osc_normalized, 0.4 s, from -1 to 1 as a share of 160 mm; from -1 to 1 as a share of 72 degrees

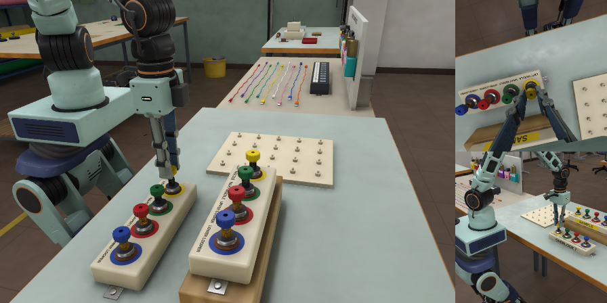R 383 -203 959, 0 0 -100, -1 100 0, 24. Base. Camera 661 -720 1277, -26 85 -46, 96 27 -3

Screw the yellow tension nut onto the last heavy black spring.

[0.000, 0.000, -0.027, 0.000, 0.000, 0.000, 1.00, 0.000, 0.000, 0.000]
